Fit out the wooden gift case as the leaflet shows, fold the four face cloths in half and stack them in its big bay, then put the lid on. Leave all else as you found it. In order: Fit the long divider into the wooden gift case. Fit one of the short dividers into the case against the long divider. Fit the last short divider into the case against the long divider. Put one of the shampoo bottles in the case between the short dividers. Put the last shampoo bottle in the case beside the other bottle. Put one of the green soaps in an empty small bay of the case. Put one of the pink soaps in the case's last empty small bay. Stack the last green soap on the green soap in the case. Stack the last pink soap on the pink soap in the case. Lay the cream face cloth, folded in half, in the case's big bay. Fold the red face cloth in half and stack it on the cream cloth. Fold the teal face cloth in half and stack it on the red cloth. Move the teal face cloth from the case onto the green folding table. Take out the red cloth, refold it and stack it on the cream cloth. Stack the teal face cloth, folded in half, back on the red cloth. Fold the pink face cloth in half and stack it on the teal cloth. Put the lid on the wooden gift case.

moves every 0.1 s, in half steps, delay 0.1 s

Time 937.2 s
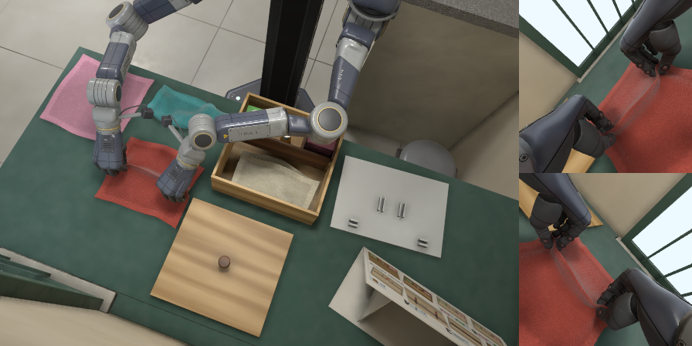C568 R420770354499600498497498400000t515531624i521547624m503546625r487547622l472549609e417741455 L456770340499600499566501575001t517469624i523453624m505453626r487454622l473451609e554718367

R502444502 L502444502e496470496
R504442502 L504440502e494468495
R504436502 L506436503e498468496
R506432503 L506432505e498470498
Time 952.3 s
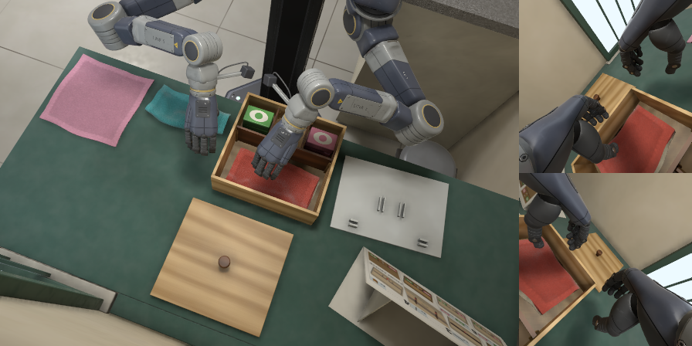C568 R478736365500600499499499400048t515516625i521578625m504579625r487579622l472581609e416714432 L515737352500600499565501576048t515484625i521422625m504422625r488421622l473419610e605714366

R431498541502502500500t500501500e466516571 L427498538t500498500
R431498541500502500500e472518573 L427498538502504502500t500499500i500501500m500501500
R431500541500502500500r500499500l500499500e478518574 L431498539r500501500
R437502543502502500500i500499500m500499500e482520574 L435500541500502500500
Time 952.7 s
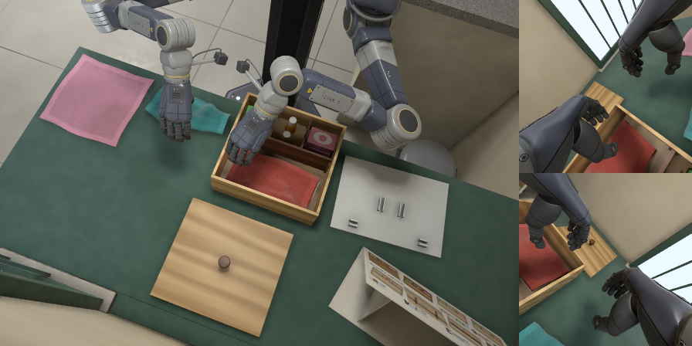C568 R462736374500600499498499400047t515516625i521578625m504578625r487579622l472580609e410718448 L499737360500600500566500575046t515483625i521422625m504422625r488421622l473420610e589711362

R442504548502502500500e488520573 L441504544500502500500
R450510555502504500500 L450510551500504500500
R459514562500504500500 L458514558
R469518567500504500500 L465518563500504502500
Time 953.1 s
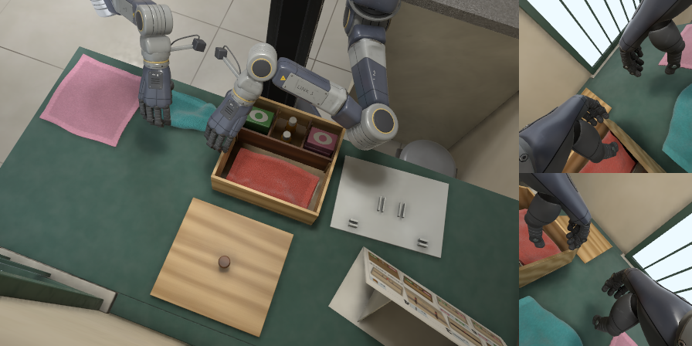C568 R451739385500600500495500400046t515517625i521577625m504577625r487578622l472580609e408724466 L487739370500600500568500574046t515483625i521423625m504423625r488422622l473420610e575710361

R472522569 L473522567e451502507
R476524572502504500500 L475524568500504500500e453500507
R476524570 L475524566
R481528564500502500500 L477528560500504500500
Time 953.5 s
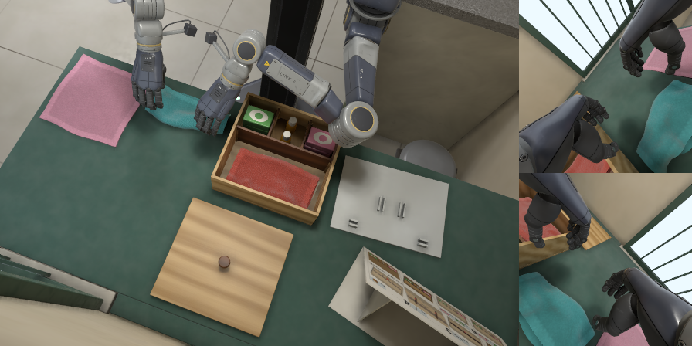C568 R445744401500600500493500400046t515517625i521577625m504577625r487578622l472580609e413732485 L481744385500600500570500572046t515483625i521423625m504423625r488422622l473420610e564711363

R484532557500502502500e542538577 L482534552
R489536545502502502500e541534563 L489538543
R494542534502502500500e545536551 L494540534
R500544522 L500542522
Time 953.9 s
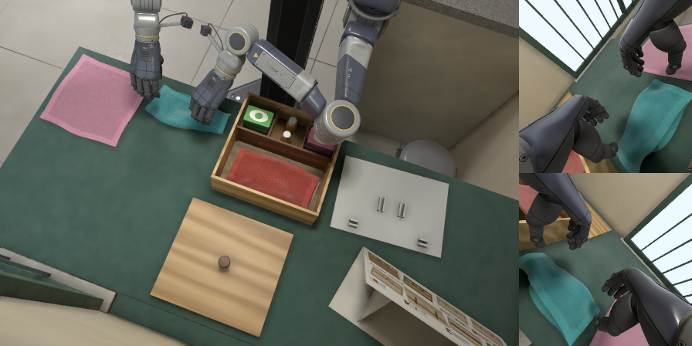C568 R442752411500600500491500400046t515517625i521577625m504577625r487578622l472580609e423741500 L477752394500600500570500571046t515483625i521423625m504423625r488422622l473420610e557715365

R502542514 L503544512
R505536509 L505538509e504516502
R505528507 L505528507
R504514504 L504514502
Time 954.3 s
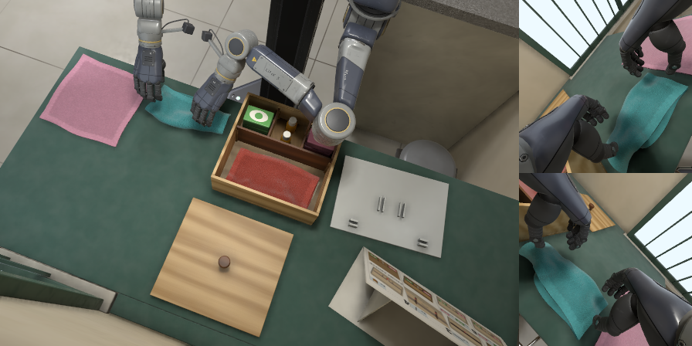C568 R442760413500600500491500400046t515517625i521577625m504577625r487578622l472580609e431747505 L478760396500600500571500571046t515483625i521423625m504423625r488422622l473420610e558719366

hold
L502500500
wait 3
R504500500 L504498502
R506500501 L504498500
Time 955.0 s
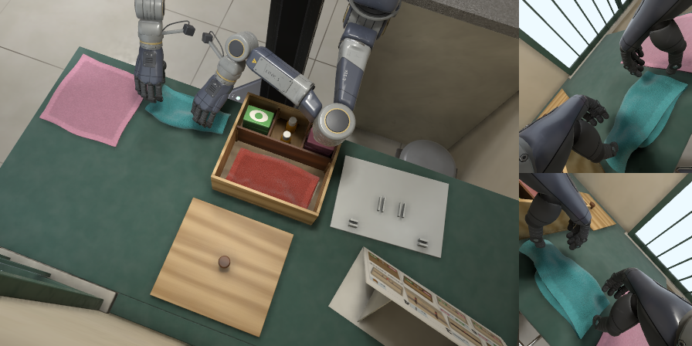C568 R442761413500600500491500400046t515517625i521577625m504577625r487578622l472580609e432747505 L478761396500600500571500571046t515483625i521423625m504423625r488422622l473420610e558719366

hold
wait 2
L504500502i500501500l500501500
L504502504498500500500
L505502507498498498500t500497500m500501500r500501500l500502500
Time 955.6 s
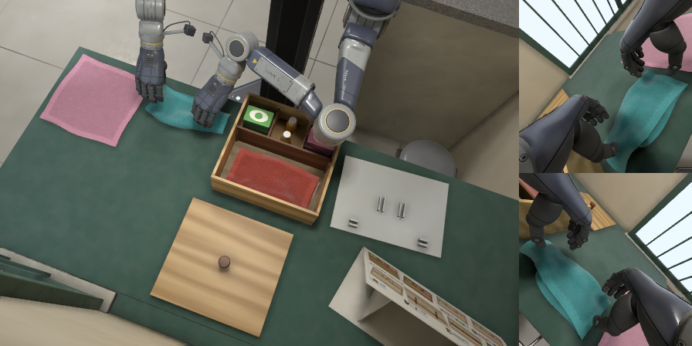C568 R443761413500600500491500400046t515517625i521577625m504577625r487578622l472580609e432748505 L478761396500600500571500571045t515483625i521423625m504423625r488422622l473420610e558719366

L507502509496494498500t500499500i500501500
L509502509496494498500t500497500i500501500r500502500l500502500
L511502509496494498500t500499500i500501500m500502500
L511502509496494498500m500501500r500502500l500502500
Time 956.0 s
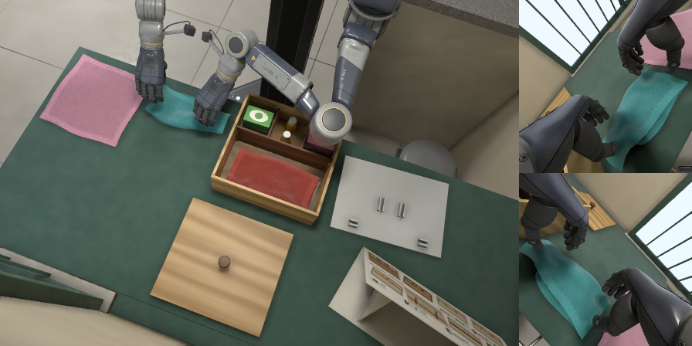C568 R442761413500600500491500400046t515517625i521577625m504577625r487578622l472580609e432748505 L479762398502600498568500573042t515481625i521424625m504424625r488424622l473422610e555719367

L509504509496494496500t500495499i500503500m500502500
L509504509496496496500t500499500i500502500
L509502509496496496500t500497500r500502500l500501500
L511502509496494498500t500501500i500501500m500501500
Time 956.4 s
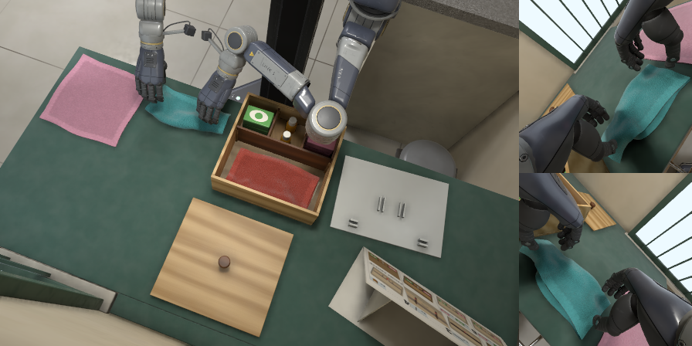C568 R442761413500600500491500400046t515517625i521577625m504577625r487578622l472580609e432748505 L481763399505600495565500576038t515479624i521426625m504426625r488425622l473423610e552719368

L511502507496494498500i500502500m500502500r500502500l500502500
L509504507496494496500
L509504509
L509504509498494498500t500498500r500501500l500501500e487494505
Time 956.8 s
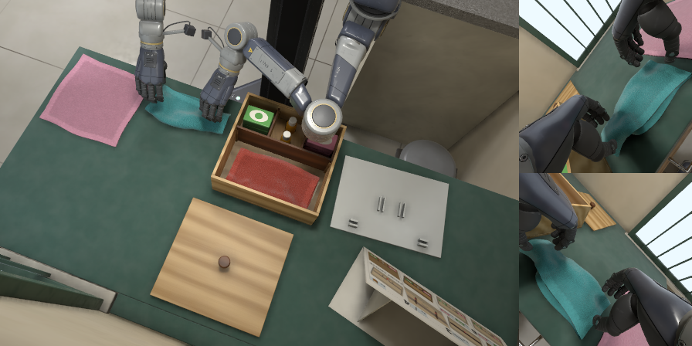C568 R443761413500600500491500400046t515517625i521577625m504577625r487578622l472580609e432748505 L483764401508599493562500579036t515479624i521428625m504427625r488427622l473425610e550720369

L509502509496494498500t500493499i500503499m500501499e486484502
L509502509496494496500t500499500i500501500m500501500r500502500l500502500e483484504
L511502509496494496500r500501500l500499500e485488504
L511502507496496498500t500499500l500501500e487488505
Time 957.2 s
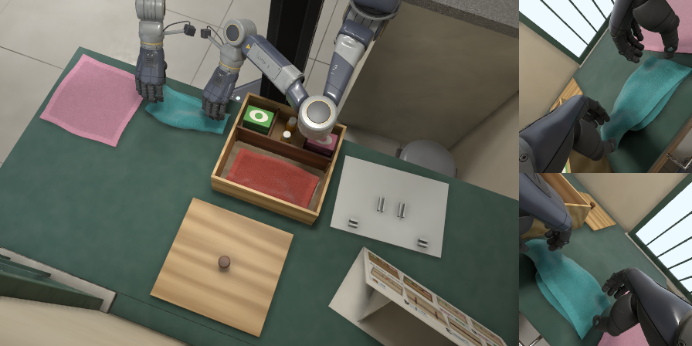C568 R443761413500600500491500400046t515517625i521577625m504577625r487578622l472580609e432747505 L485765402511599491558501581032t515476624i521430625m504428625r488429622l473427610e546717370

L509504507496496498500t500501500r500501500e487490505
L509506507498496496500t500496500i500502500m500501500e487490505
L508506505498496498500t501492498i500505499m500503499e492492503
L508506505498496498500t500500501i500501500m500501500e492492503
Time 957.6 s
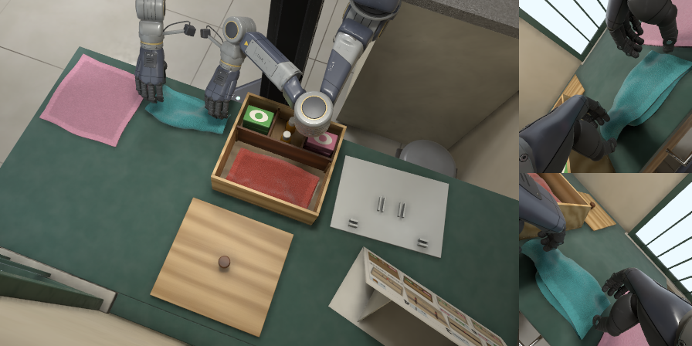C568 R442761413500600500491500400046t515517625i521577625m504577625r487578622l472580609e432748505 L486766404514599490556501583030t515475624i521430625m504429625r488430622l473427610e544715371

L508508505498496498500e492492503
L508510505t499505501e494496503
L508510505498498498500e494496503
L508508503498498498500e494494503
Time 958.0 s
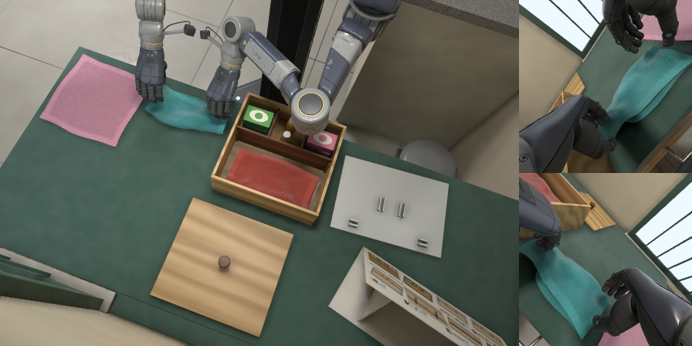C568 R442761413500600500491500400046t515517625i521577625m504577625r487578622l472580609e432747505 L488768404515598489554501584030t515476625i521431625m504430625r488430622l473427610e542713372

L506508503e498496500
L506510503498498500500e496498502
L506510503e496496502
L504510502e498496500
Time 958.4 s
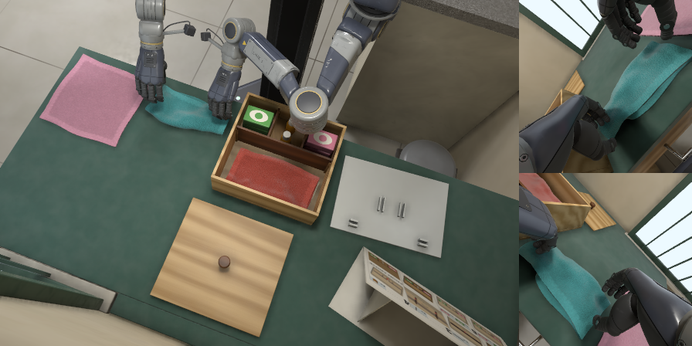C568 R443761413500600500491500400046t515517625i521577625m504577625r487578622l472580609e432748505 L489770405516598488552502585031t515476624i521431625m504430625r488430622l473427610e541712372

L504510502500500498500e498496500
L504510502e496494502
L502510500e498492500
L502512500i501499500e498498502
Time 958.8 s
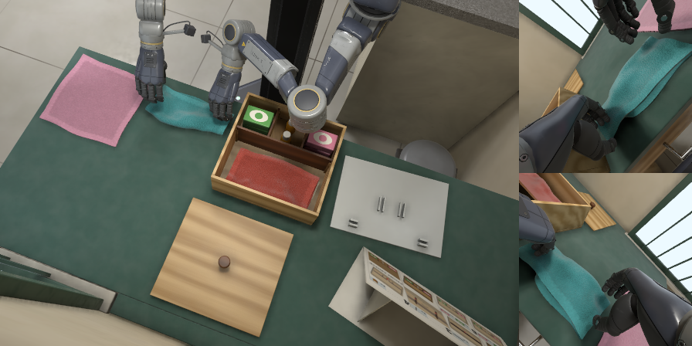C568 R443761413500600500491500400046t515517625i521577625m504577625r487578622l472580609e432747505 L489772405517598488552502585031t515476624i520431625m504430625r488430622l473427610e541711373

L502512502e500504500
L502512502e500504500
L502512502
L502512502i501498501
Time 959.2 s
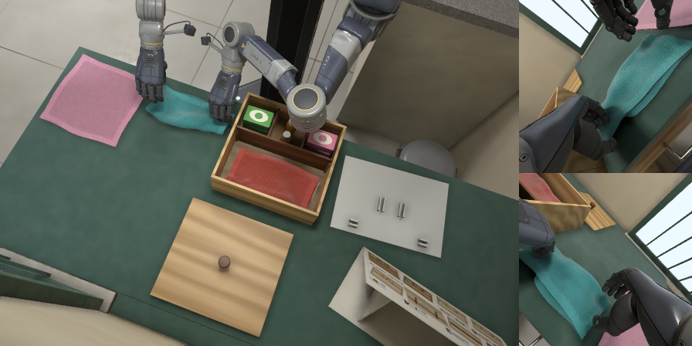C568 R443761413500600500491500400046t515517625i521577625m504577625r487578622l472580609e432747505 L489774405517598487552502585030t515476624i521431625m504430625r488430622l473427610e540711373

L502498502
Li501497501
Li501497501
hold
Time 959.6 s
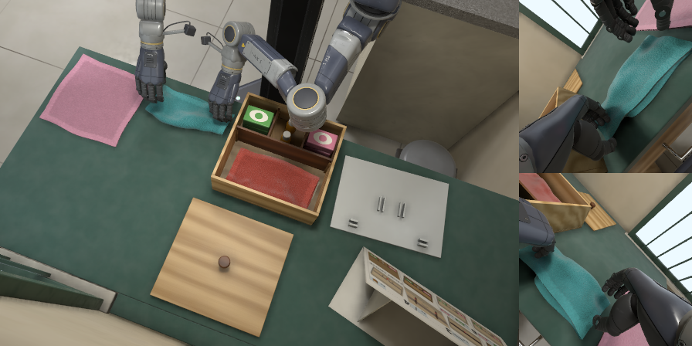C568 R443761413500600500491500400046t515517625i521577625m504577625r487578622l472580609e432748505 L489774405517598487552502585030t515476624i521431625m504430625r488430622l473427610e540711373

Li501496501
hold
R500498500500498500500t500499500m500501500 L502498502
R498500502500494500500 L500490502502500500500i500496501
R498500502498490500500 L498480502502502500500e500482498
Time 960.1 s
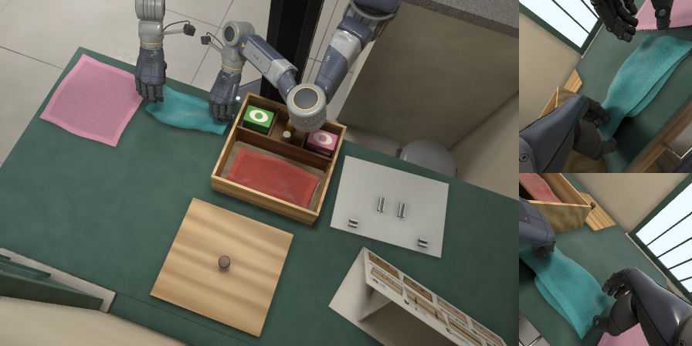C568 R442761413500600500493500400047t515516625i521577625m504578625r487578622l472580609e432747505 L489773405517598488552501585031t515476624i521430626m504430625r488430622l473427610e540711373

R500500502498484500500 L498470500504502500500e503460494
R500498502500480500500 L500462500504504500500e505456494
R502498502500478500500 L502458498504504500500i500501499e511466491
R502500502500478500500 L502454496504504502500i500502499e517472490
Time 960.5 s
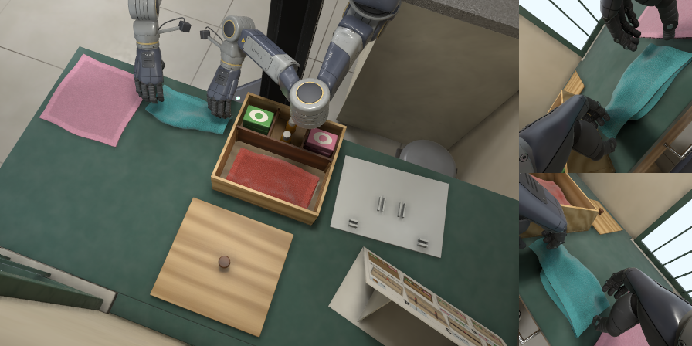C568 R442761413500600500507500400047t515516625i521577625m504578625r487578622l472580609e432746507 L488765405516598490554499584032t515476624i521428626m504430625r488430622l473427610e542703371

R500500502500476500500 L505452492504506504500i500502499
R500500502500476500500 L507452491506508505500
R502500502500476500500 L511454489506510505500i500501500
R500502502500476502500 L513454487505510507500
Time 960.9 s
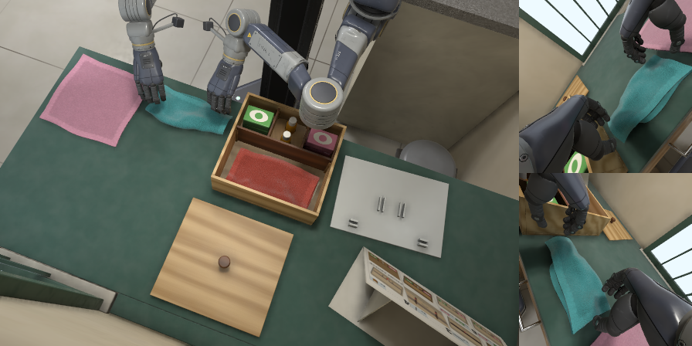C568 R441762413500600500525500403047t515516625i521577625m504578625r487578622l472580609e431745506 L489755403513599493559498581031t515476624i521430625m504430625r488430622l473427610e548698368

R500502502500474502500 L511454487505510507500e544480483
R500502502500474500500 L511454487506510505500e544480485
R500502502500476500500 L512454485504510504500e544482487
R500502502500476500500 L514456485503510506500e548488487
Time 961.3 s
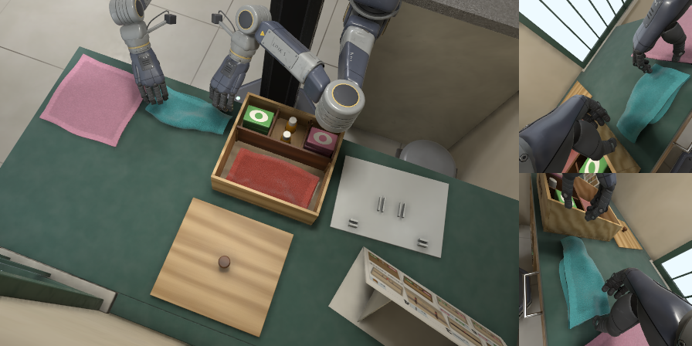C568 R441762413500600500543500410047t515516625i521577625m504578625r487578622l472580609e429744505 L491745400508600496565498576031t515476624i521430625m504430625r488430622l473427610e558694365

R502502502500474500500 L520460484505510507500e554494488
R502502502500476500500 L524468480506512505500e560498488
R500502502500476500500 L529474477504514502500
R500504502500474500500 L533480475502514502500
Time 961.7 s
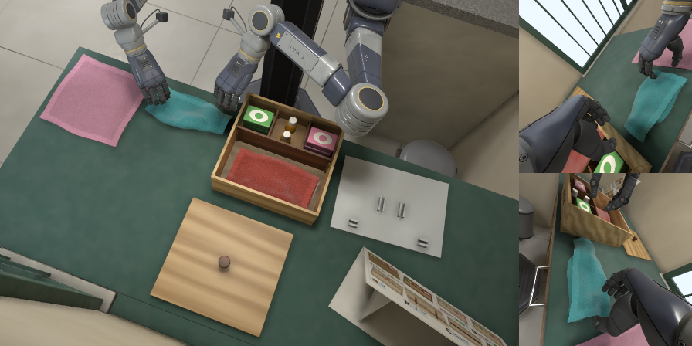C568 R441763413500600500559500419047t515516625i521577625m504578625r487578622l472580609e426743503 L495738395504600498572498570031t515476624i521430625m504430625r488430622l473427610e571693362

R500504502500476500500 L537484472502514504500
R500504502500476500500 L539486472502514502500
R502504502500476500500 L539486472502516502500
R500504502500476500500 L537486474502516502500e576518506
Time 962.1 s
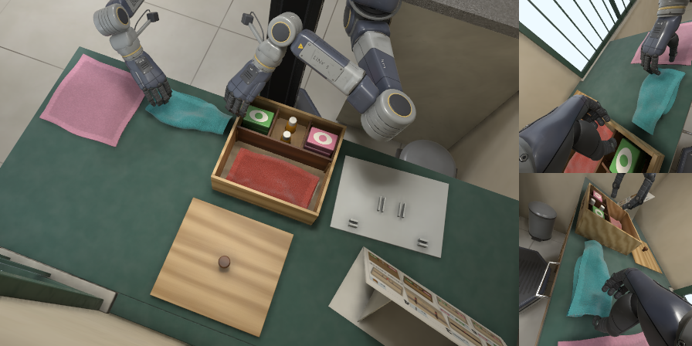C568 R440764414500600500573500432047t515516625i521577625m504578625r487578622l472580609e424742500 L503735389502600499579499561031t515476624i521430625m504430625r488430622l473427610e587697361

R500504502500478500500 L535488474502514502500e567516511
R502504502500480500500 L533490477502512502500e561516513
R502504500500482502500 L528490481502510502500e551520512
R500502502500484502500 L524490482500508502500e541518510
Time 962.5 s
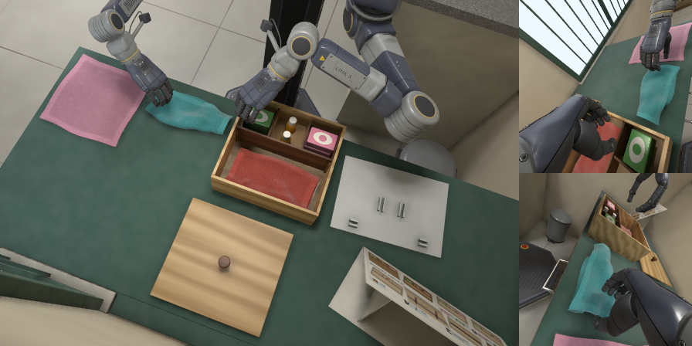C568 R440765414500600500583500444047t515516625i521577625m504578625r487578622l472580609e422741497 L509732384500600500585500553031t515476624i521430625m504430625r488430622l473427610e601701364

R500502502502488500500 L520494486500508500500e527514509
R500500502500492500500 L513496493e520506504
R502500502 L506498499500502500500
R502500502500500500500
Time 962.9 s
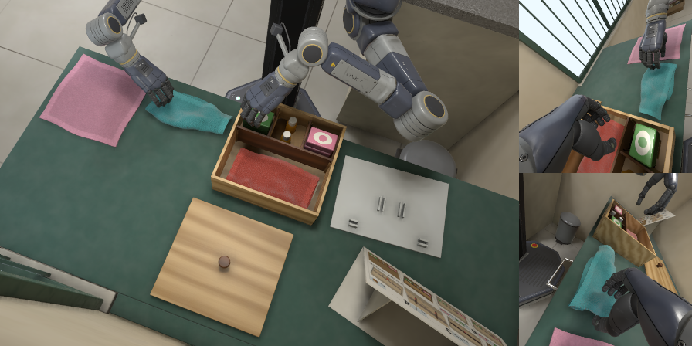C568 R440766414500600500587500450047t515516625i521577625m504578625r487578622l472580609e421740495 L512732381500600500587500550031t515476624i521430625m504430625r488430622l473427610e605702365

hold
hold
R500504500498500498500 L502498500
R498510502496500496500
R498516502497500494500
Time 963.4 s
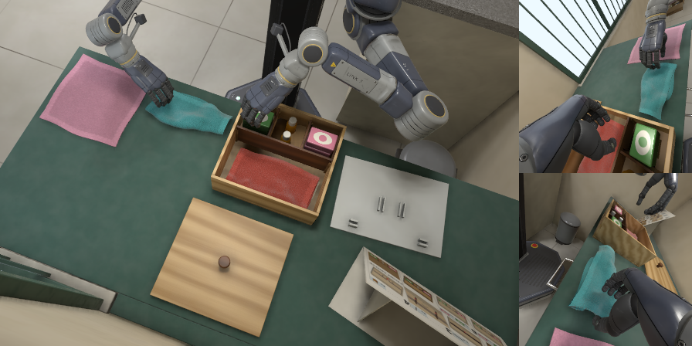C568 R440767414501600499586499450047t515516625i521577625m504578625r487578622l472580609e422741496 L512731381500600500587500550031t515476624i521430625m504430625r488430622l473427610e605702365

R500516500497500494500 L502500502
R500518498497500494500e510510505
R500518500497500494500e510510505
R502520500496500496500e511512505
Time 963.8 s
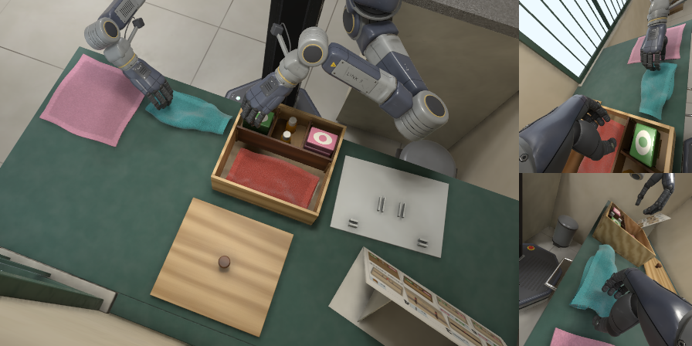C568 R439771413506600497586493450047t515516625i521577625m504578625r487578622l472580609e424744497 L512731381500600500587500550031t515476624i521430625m504430625r488430622l473427610e605702365

R502520500496500496500
R500516502
R502512502
hold
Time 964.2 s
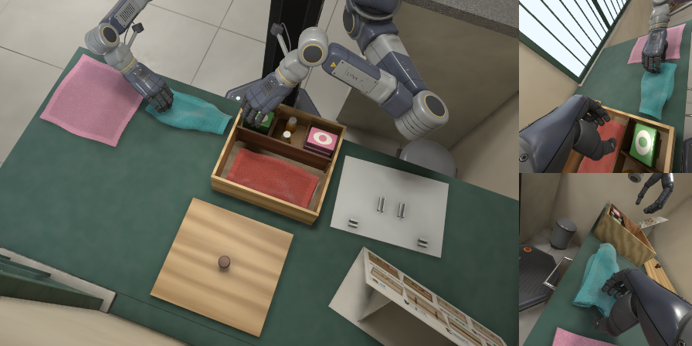C568 R439775413509599495586490450047t515516625i521577625m504578625r487578622l472580609e426746497 L512731381500600500587500550031t515476624i521430625m504430625r488430622l473427610e605702365

hold
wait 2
R502500500
R502502500
R502502502
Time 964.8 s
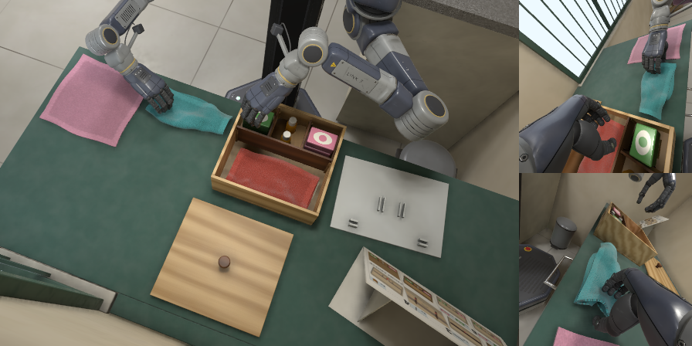C568 R439775413509599495586490450047t515516625i521577625m504578625r487578622l472580609e426746497 L512731381500600500587500550031t515476624i521430625m504430625r488430622l473427610e605702365

hold
hold
R502500500
Rt500505500i500495500m500495500r500495500l500495500
hold
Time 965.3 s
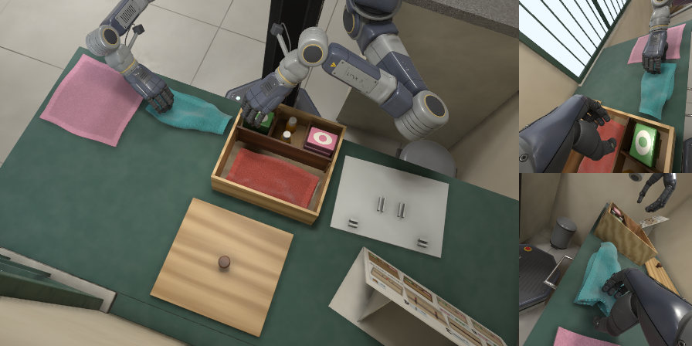C568 R439776413509599495586490450045t515516625i521576625m504577625r487577622l472579609e426747497 L512731381500600500587500550031t515476624i521430625m504430625r488430622l473427610e605702365

R500500502t500505500i500495500r500495500
Rt500505500i500495500m500495500r500494500l500495500
Rt500504500i500495500m500495500r500494500l500495500
R502500502t500504500i500494500m500495500r500494500l500495500
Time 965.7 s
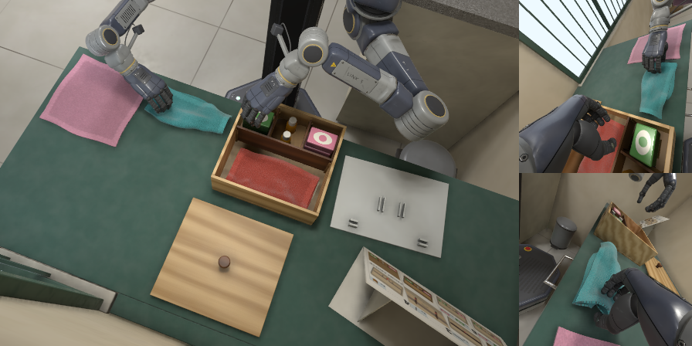C568 R439776413509599495586490450033t515523625i521571626m504572625r487569622l472572609e426747497 L512731381500600500587500550031t515476624i521430625m504430625r488430622l473427610e605702365

Rt500505500i500494500m500495500r500494500l501495500
Rt500505500i500494500m500495500r500494500l501495500
Rt500505500i500493500m500495500r500494500l500494500
Rt500505500i500493500m500494500r500494500l500495500
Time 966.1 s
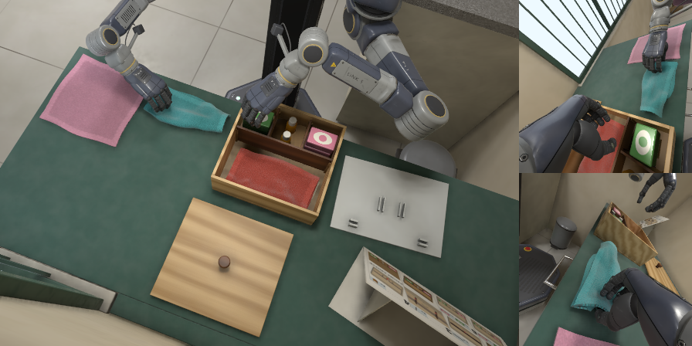C568 R439776413509599495586490450023t515528625i521565626m504567626r487562622l473566609e426747498 L512731381500600500587500550031t515476624i521430625m504430625r488430622l473427610e605702365

Rt500505500i500492500m500494500r500494500l500495500
Rt500505500i500492499m500494500r500494500l500494500
R500502502t500505500i500491499m500494500r500494500l500494500
Rt500506500i500491499m500493499r500494499l500494500
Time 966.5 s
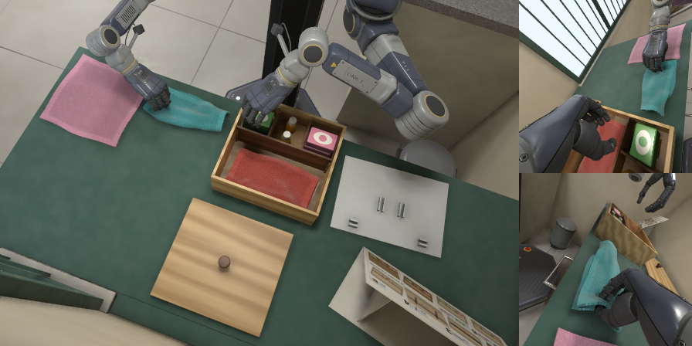C568 R440776413509599495586490450012t516533625i521558626m504562626r487555622l472559609e426747497 L512731381500600500587500550031t515476624i521430625m504430625r488430622l473427610e605702365

Rt499506499i500491499m500493499r500494499l500494500
Rt499508499m500498499r500494500l500494500
Rt499505499m500497499r500497500
Rt500515495i499489496m500494497l500497500
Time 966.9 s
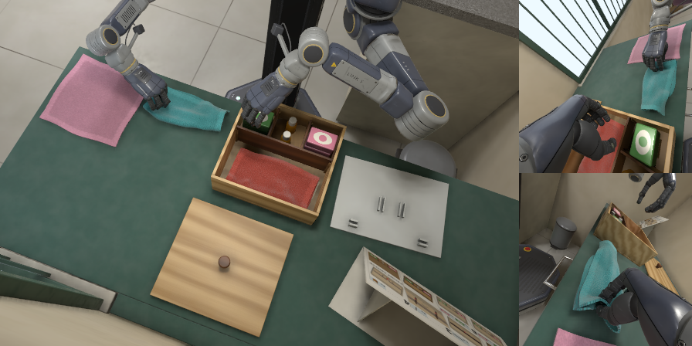C568 R440775413509599495586489450008t516534626i522555627m504560626r487549622l472552610e426747497 L512731381500600500587500550031t515476624i521430625m504430625r488430622l473427610e605702365

Rt502524491i498484494m500491497r501499500
Rt502530487i498481492m501490496
Rr500499500
R498502502
hold
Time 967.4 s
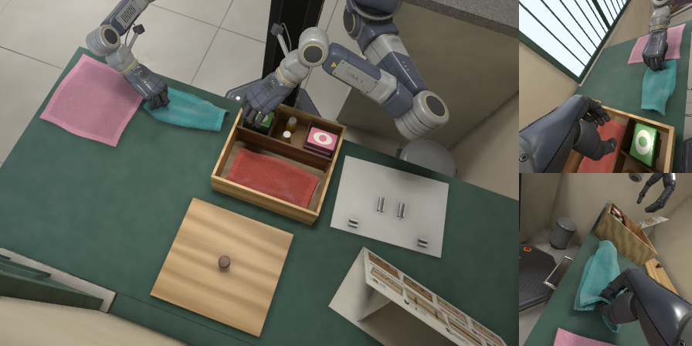C568 R440775413509599495586490450003t516538625i522555627m505558625r487548622l472550610e426747497 L512731381500600500587500550031t515476624i521430625m504430625r488430622l473427610e605702365

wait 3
R500498502
R502492500
R502488500502502502500
R504484500
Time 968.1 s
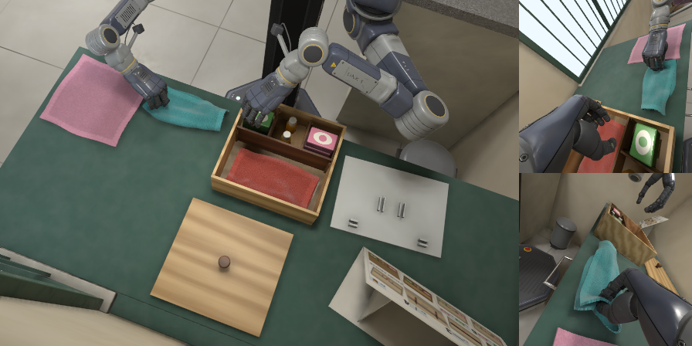C568 R440774413509599495586490450003t516538624i522555627m505557625r487548622l472550610e426746497 L512732381500600500587500550031t515476624i521430625m504430625r488430622l473427610e605702365

R506480501502500504500
R506478501
R504476498502500502500
R504476498502500504500m500493497
